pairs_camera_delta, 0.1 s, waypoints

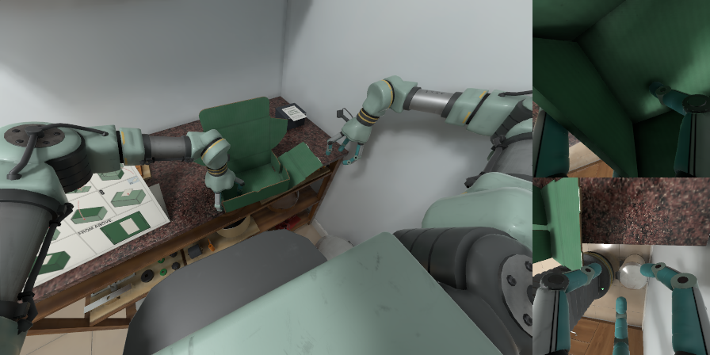R 276 -90 675, -23 60 77, 97 15 17, 63, tips 0 -41 147, 34 20 146, -34 20 146. L -150 70 650, -3 63 78, 91 -29 28, 77, tips 0 52 146, 37 -23 146, -37 -24 146. Base. Head -24 51. Camera 1391, 0 -62 -78

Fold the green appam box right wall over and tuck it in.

R: position x=+0 y=+19 z=+24 rotation rx=-0.1 ry=+0.0 rz=+0.0 grip=+33 thumb thumb_x=+0 thumb_y=-16 thumb_z=+0 index index_x=+15 index_y=+9 index_z=+0 middle middle_x=-15 middle_y=+9 middle_z=+0 | L: position x=-2 y=+5 z=+5 rotation rx=-0.4 ry=-1.2 rz=+0.5 grip=-4 thumb thumb_x=+0 thumb_y=-6 thumb_z=+0 index index_x=+1 index_y=+0 index_z=+0 middle middle_x=+0 middle_y=+1 middle_z=+0 | base forward=+0 left=+0 turn_left=+0.0
